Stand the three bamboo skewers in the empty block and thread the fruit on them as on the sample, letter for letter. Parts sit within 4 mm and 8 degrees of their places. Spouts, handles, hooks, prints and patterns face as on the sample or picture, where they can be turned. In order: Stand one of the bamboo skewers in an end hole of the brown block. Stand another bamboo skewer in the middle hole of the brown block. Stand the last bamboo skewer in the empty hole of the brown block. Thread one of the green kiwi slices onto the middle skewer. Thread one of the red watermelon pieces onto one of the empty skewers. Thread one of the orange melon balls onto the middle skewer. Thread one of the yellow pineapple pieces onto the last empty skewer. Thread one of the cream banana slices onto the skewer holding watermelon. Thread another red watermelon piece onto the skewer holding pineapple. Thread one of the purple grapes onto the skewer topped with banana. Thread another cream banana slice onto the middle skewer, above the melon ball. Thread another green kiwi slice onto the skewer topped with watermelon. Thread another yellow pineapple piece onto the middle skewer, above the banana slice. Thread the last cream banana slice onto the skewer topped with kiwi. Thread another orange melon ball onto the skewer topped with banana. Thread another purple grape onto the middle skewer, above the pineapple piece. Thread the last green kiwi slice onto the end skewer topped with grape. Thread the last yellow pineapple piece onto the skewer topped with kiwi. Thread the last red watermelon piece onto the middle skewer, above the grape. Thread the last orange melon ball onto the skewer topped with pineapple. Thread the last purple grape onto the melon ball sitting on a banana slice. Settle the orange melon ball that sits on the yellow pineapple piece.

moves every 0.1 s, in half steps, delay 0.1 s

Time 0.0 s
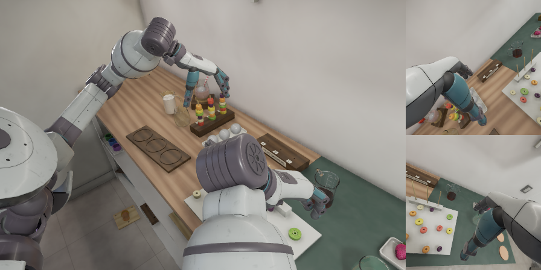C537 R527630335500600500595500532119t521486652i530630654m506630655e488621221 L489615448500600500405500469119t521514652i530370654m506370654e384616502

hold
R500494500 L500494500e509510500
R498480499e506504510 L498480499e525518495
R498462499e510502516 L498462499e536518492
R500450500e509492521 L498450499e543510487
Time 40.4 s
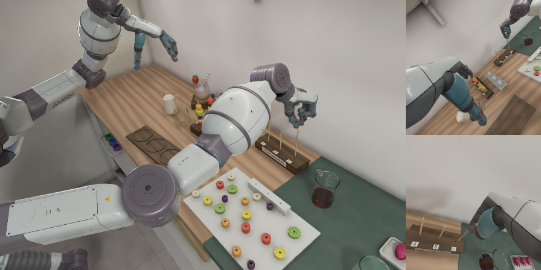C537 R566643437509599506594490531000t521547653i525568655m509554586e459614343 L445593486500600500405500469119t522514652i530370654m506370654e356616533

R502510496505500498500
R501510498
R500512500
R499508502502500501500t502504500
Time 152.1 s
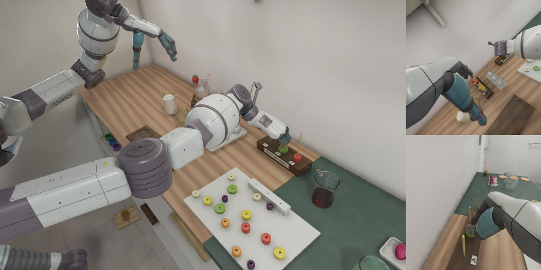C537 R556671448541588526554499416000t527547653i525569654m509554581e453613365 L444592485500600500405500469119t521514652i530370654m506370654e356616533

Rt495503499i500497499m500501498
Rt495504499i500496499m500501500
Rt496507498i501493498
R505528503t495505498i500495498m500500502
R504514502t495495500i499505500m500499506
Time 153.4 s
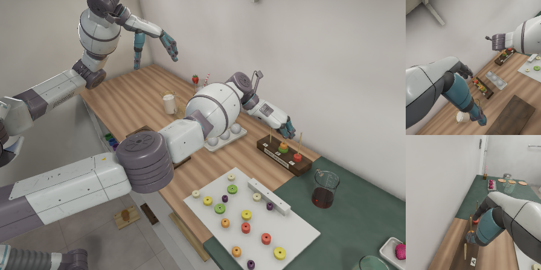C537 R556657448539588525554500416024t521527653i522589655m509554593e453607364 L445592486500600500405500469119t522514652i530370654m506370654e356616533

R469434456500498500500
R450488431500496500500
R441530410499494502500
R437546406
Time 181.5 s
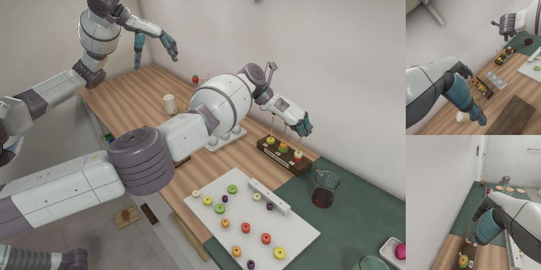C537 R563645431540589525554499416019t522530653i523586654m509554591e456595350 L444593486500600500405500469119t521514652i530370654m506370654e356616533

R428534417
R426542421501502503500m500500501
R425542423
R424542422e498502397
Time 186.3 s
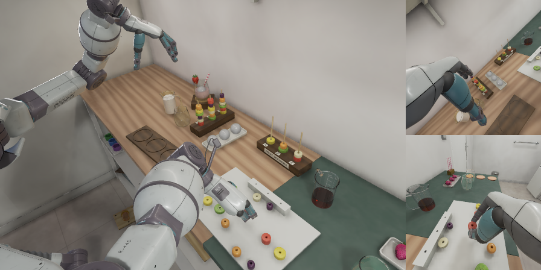C537 R514673378540588523550500413007t520539653i523578655m509555580e452600280 L444593485500600500405500469119t522514652i530370654m506370654e357617532

R542460601
R542458601500498500500
R541458603500498500500
R541460603e511484603
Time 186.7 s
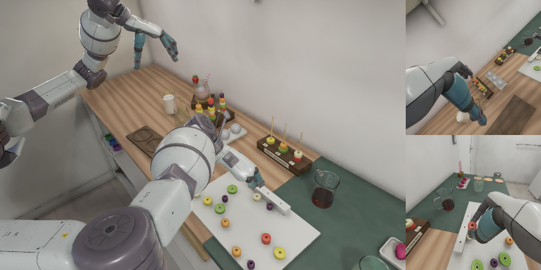C537 R523665399539589523551500414008t520539653i523578655m509555579e457597300 L445592485500600500405500469119t522514652i530370654m506370654e357617532

R541460603501498498500e508484601
R544458602e503484606
R542462601501498498500
R543458604501498498500
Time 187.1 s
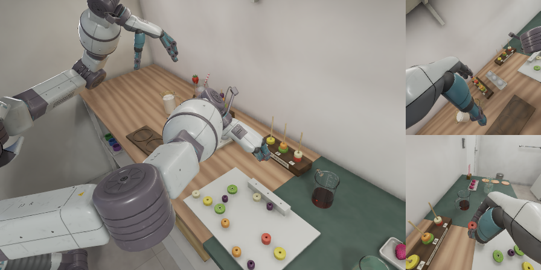C537 R531657420539589523552500414008t520539653i523578655m509555579e459594321 L444593486500600500405500469119t522514652i530370654m506370654e356616533

R541460603501498498500
R542460601501498498500
R541458598
R540460596502498496500t506526491
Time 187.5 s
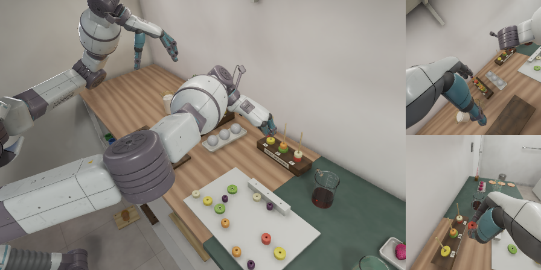C537 R540648441538589524553500415008t520539653i523578655m509555579e457593345 L445593486500600500405500469119t522514652i530370654m506370654e356616533

R532470578
R522480552500498496500
R512490524
hold
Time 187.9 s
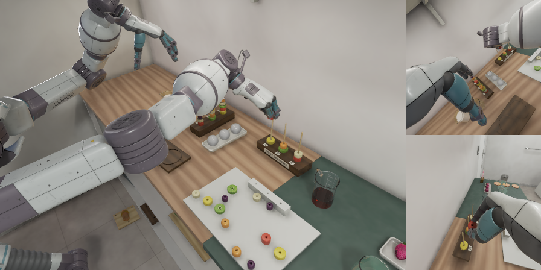C537 R545642456538589524554500416008t521539653i523578655m509555579e451593366 L445593486500600500405500469119t521514652i530370654m506370654e356616533

hold
hold
R509504518
R514508534
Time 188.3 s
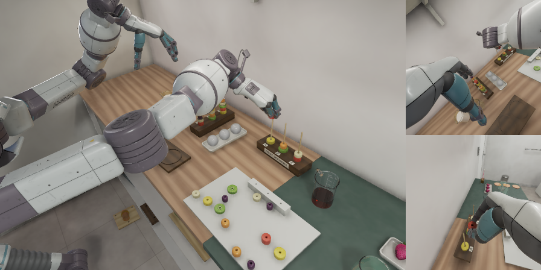C537 R546642456539589525554500416008t521539653i523578655m509555579e451593367 L445593485500600500405500469119t521514652i530370654m506370654e356616532

R512512538e479530552
R509510525e487532538
R506512510e493520517
R504512502
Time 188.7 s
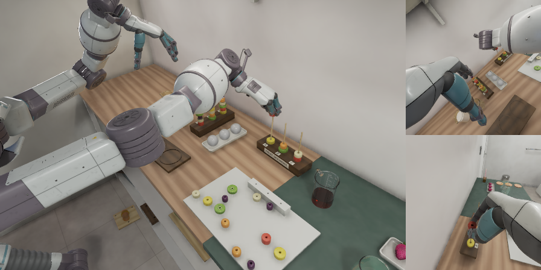C537 R548644462539589525554500416008t521539653i523578655m509555579e447598376 L445593486500600500405500469119t521514652i530370654m506370654e356616533

R501512498
R500514500t506526491
R499514502
R499514502
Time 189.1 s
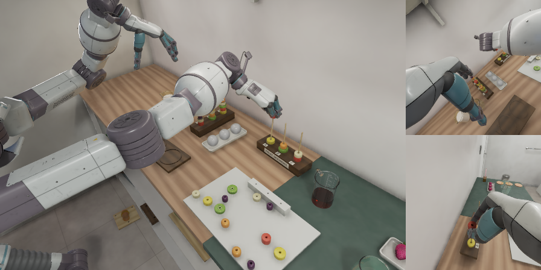C537 R548647462540588525554499416008t522538653i523578655m509555579e447599377 L444592486500600500405500469119t521514652i530370654m506370654e356616532

R500512500
hold
hold
hold
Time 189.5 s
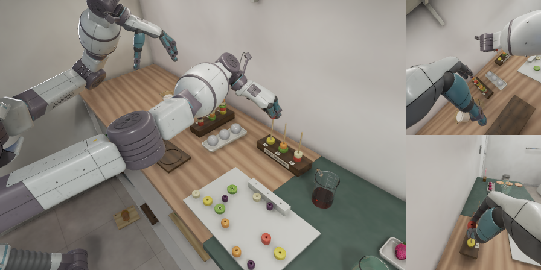C537 R548647462540588525554499416008t524538653i523578655m509555579e447600376 L444592485500600500405500469119t521514652i530370654m506370654e356616533

R501512503
hold
R499514502
hold
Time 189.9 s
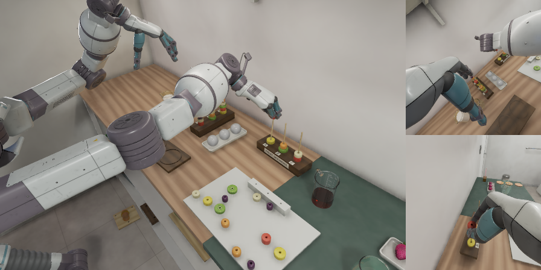C537 R548647462540588525554499416008t524538653i523578655m509555579e447600377 L444592486500600500405500469119t521514652i530370654m506370654e356616533

R501514503
R501516503
R501516503t501525491
hold
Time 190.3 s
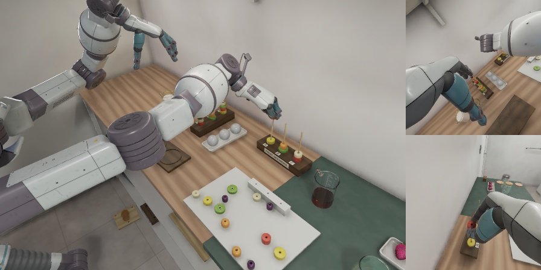C537 R548648462540588525554499416008t525539653i523578655m509555579e447600376 L444592486500600500405500469119t521514652i530370654m506370654e356616533

R502516501
hold
hold
hold
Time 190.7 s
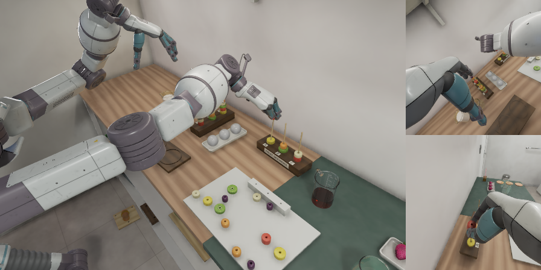C537 R548648462540588525554499416008t525539653i523578655m509555579e447600376 L444592485500600500405500469119t521514652i530370654m506370654e356616533

R504508502t500513496i502487496
R504504502t500499500i500499500
R502500501i500501500
R500498500
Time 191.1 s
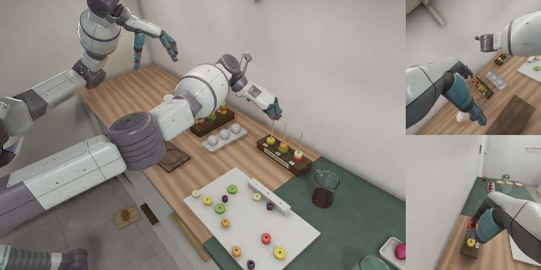C537 R549648462540588525554499416010t525537653i523579655m509555579e447600376 L445593486500600500405500469119t521514652i530370654m506370654e356616533

R500496500t500500499i500501500
R500494500t500499500
R498482504t500497500i499503500
R498470504t500496500i499504499
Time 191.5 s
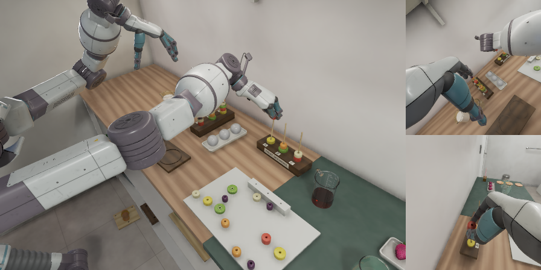C537 R549647462539588525554500416012t524536652i523581655m509555579e447600376 L445593486500600500405500469119t521514652i530370654m506370654e356616533

R498474504t500497500i500503500m500500501
Rt499498500i500501500m500499507
Rt498499500m500498509
Rt498499501m500498509
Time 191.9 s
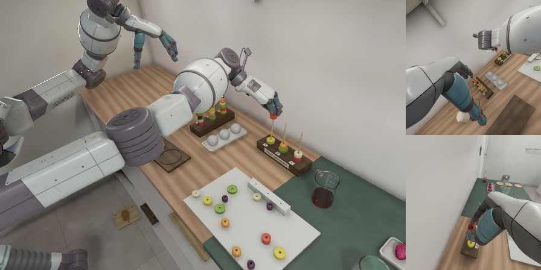C537 R548643462539589525554500416017t524532653i523584655m509554583e446598377 L444592486500600500405500469119t521514652i530370654m506370654e356616533

Rt498499501m500500506
Rm500502504
R501500498t499502500i500496500m500501504
R504498497t499506500i500493500
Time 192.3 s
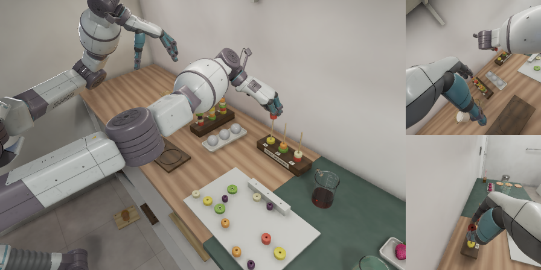C537 R548643462539589525554500416018t522531653i523584655m509554591e447598377 L445593486500600500405500469119t521514652i530370654m506370654e356616532

Rt499509500i501490500
R503500499t500510500i501495500
Rt500505500i501494500
R501504498i500499500
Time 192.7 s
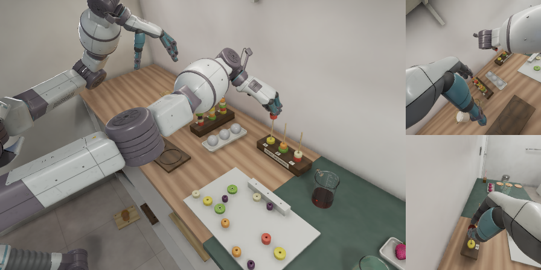C537 R549643462539589525554500416004t521541654i524576655m509554593e447598377 L445593486500600500405500469119t522514652i530370654m506370654e356616533

R500510500t500505498i501492498m500500499
R500518500t500501500i500499500m500501500
R500522500t500504499i500496499m500500499
R500524500t500509497i501492497m500500497
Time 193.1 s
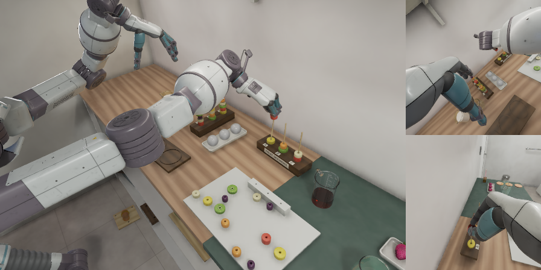C537 R549645462540588525554499416000t522544653i524571654m509554592e447599377 L444592486500600500405500469119t521514652i530370654m506370654e356616533

R502526501t500516495i502485495m500499496
R504526502m500500496
Rm500500496
Rt499512496i502488495m500500496
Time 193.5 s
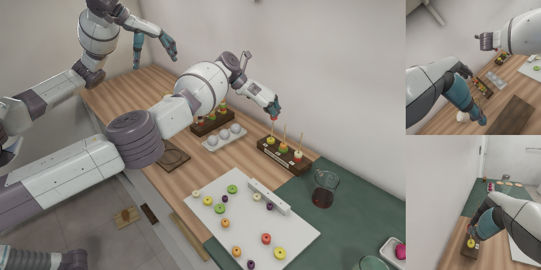C537 R548646461540588525554499416000t524546652i525569654m509554588e447599376 L444592485500600500405500469119t522514652i530370654m506370654e356616533

Rt499509497i502492497m500500496
R503524504t499504499i501496499m500500496
R501540503t498503499i500498499m500500496
R500560504t498502499m500500497e502536501
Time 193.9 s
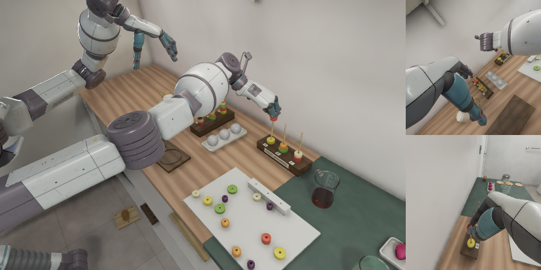C537 R548647462540588525554500416000t524546652i525569654m509554583e447600376 L444592485500600500405500469119t522514652i530370654m506370654e356616533

R500580504t498501500i499500500m500501498e504556502
R500590504t498502499i500499499m500501500e502560501
R500596504t498506499i501495499
R500588504t498507498i501494498m500500499
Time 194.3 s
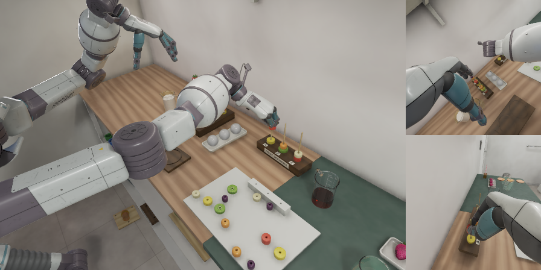C537 R548659462540588525554500416000t524545652i525569654m509555581e448608376 L444592485500600500405500469119t521514652i530370654m506370654e356616533

R500578504t499509497i501491497
R500564504i501492497m500500498
R500550504t499506498i501494498
R501538503t499505498i501495498m500501499
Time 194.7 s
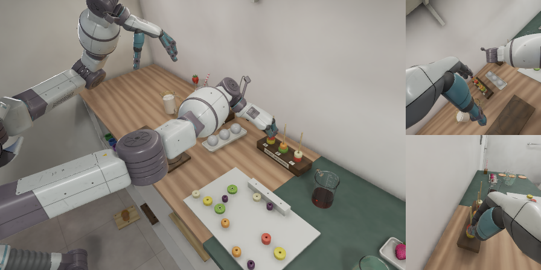C537 R547671462540588525554499416000t523546652i525569654m509555580e448614377 L444592485500600500405500469119t521514652i530370654m506370654e356616533

R501528503i501495499
Rt499506498
Rt499510497i501491497
Rt499511497
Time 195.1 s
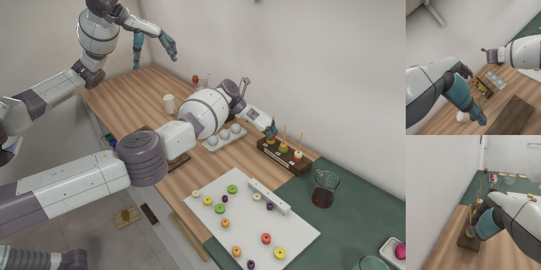C537 R547671462540588525554499416000t524545652i525569654m509556579e448615377 L444592485500600500405500469119t521514652i530370654m506370654e356616533

R503522504t499509497i501493497m500499501
R502512501t498501499i499501499m500501504
R502502501t497491501i498510501m500497508
R502496501t498488501i498513501m500499507
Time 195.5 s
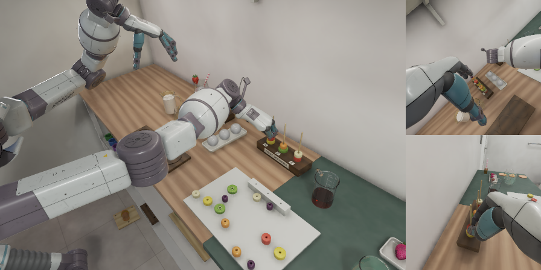C537 R547671462540588525554500416000t524545652i525570653m509556581e448615376 L444592486500600500405500469119t521514652i530370654m506370654e356616533

R500484500t497486502i498514502
R498468499t498489501i499506501m500500503
R500442500t500496500m500500503
R500416500t500501500i500499500
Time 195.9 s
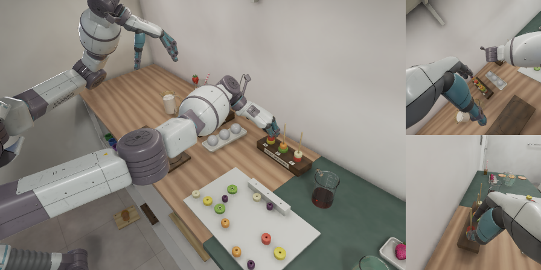C537 R547667462539588525554500416017t521531654i523583655m509554588e448613376 L445593486500600500405500469119t521514652i530370654m506370654e356616533

R497400496m500500503
R491396491m500500503
R478424473
R457470448m500500502
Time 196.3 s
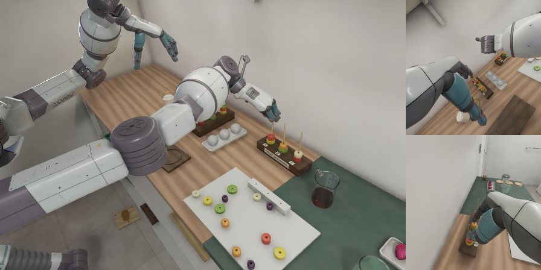C537 R546647461540588525554499416015t521533654i523583655m509554592e449603374 L445593486500600500405500469119t522514652i530370654m506370654e356616533

R442514429
R435536421
R433542422
R430542423
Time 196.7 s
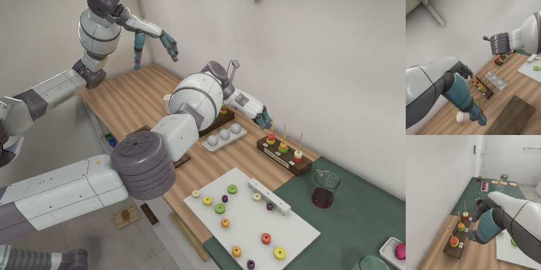C537 R535649447541588525554499416015t521533654i523583655m509554593e456599353 L445593485500600500405500469119t522514652i530370654m506370654e356616533

R430542423e516520400
R430542423e512524405
R433542422
R433542422
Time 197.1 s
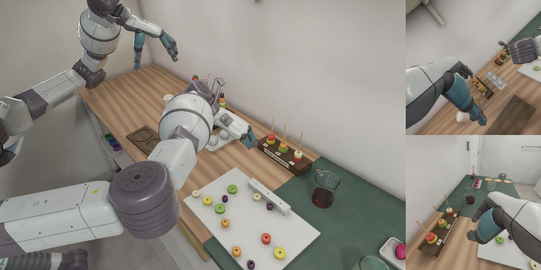C537 R520656431541588525554499416015t521533654i523583655m509554593e460603332 L445593486500600500405500469119t521514652i530370654m506370654e356616533

R432542424e500504419
R430542423e496488421
R430542423e493486422
R431542421e492486430
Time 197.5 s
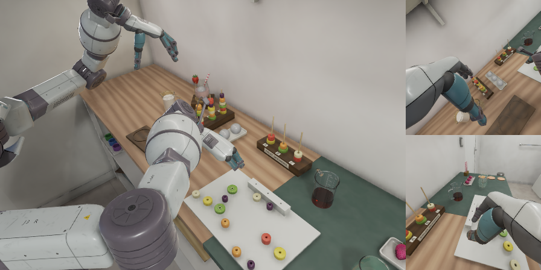C537 R507664416540588526554499416015t521533654i523583655m509554593e460604315 L445593486500600500405500469119t521514652i530370654m506370654e356616533

R433542422e490480434
R433540424e489486435
R441536435498498504500
R455526452
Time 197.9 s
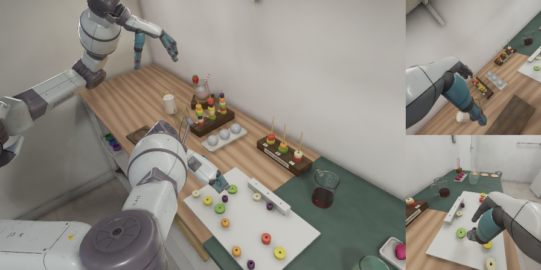C537 R493672400540588526554500416015t521533654i523583655m509554593e458601301 L445593486500600500405500469119t521514652i530370654m506370654e356616533

R473518470499500502500
R489510487
hold
hold
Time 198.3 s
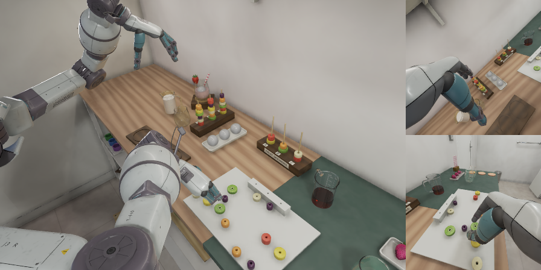C537 R488675395540588526555500416015t521533654i523583655m509554593e456602295 L445593486500600500405500469119t522514652i530370654m506370654e356616533

R500500500
R504502500
R518508505
R529518509
